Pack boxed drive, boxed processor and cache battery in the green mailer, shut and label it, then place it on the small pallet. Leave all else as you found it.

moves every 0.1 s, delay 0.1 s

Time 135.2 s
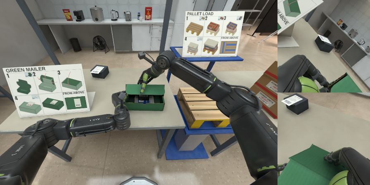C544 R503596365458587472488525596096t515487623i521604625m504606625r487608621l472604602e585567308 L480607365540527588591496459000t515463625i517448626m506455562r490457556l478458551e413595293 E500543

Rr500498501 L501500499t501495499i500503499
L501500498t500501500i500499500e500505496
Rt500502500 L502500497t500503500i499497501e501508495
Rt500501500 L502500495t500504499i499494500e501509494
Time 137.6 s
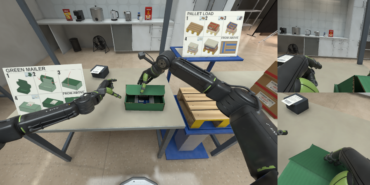C544 R503596365458587472488525596096t515488622i521604625m504606625r488607622l472604602e585567308 L467603372560567545517544412071t515512623i515395624m506456574r490459565l479461559e386574279 E500543

Rt500503500 L500499517501518518500
Rt500504501r500499500 L501501517501518518500
Rt500504501 L501503518501519518500
L501503518501519518500
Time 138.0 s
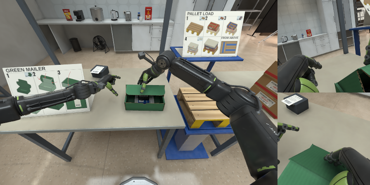C544 R503596365458587472488525596096t515490623i521604625m504606625r487607622l472604602e585567308 L467604379552580531485545412071t515512623i515395624m506456574r490459565l479461559e390557288 E500543

Rt500503501 L500504518502518518500
L499505518502518518500
L500506517501518518500e545470525
L501506517501518518500e543486522
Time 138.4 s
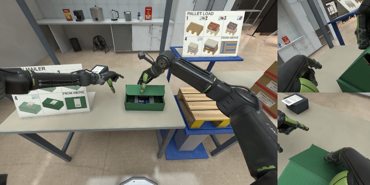C544 R503596365458587472488525596096t516491623i521604625m504606625r488607622l472604602e585567308 L466607387536591521450538422071t515512623i515395624m506456574r490459565l479461559e407538299 E500543

L501507516501518518500e539501521
Rt500501500r500499500 L502509515500517517500e536511518
L508519507500511512500e524520514
L515529499e510526508
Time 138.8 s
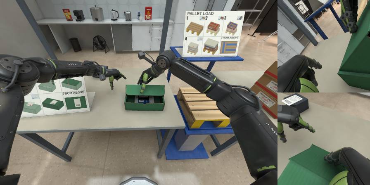C544 R503596365458586472488525596096t516492623i521604625m504606625r488607622l472604602e585567307 L467613393518597514426523437071t515512623i515395624m506456574r490459565l479461559e420541306 E500543

L514531495e502529505
L510526495e499527502
L505515496
L502504498
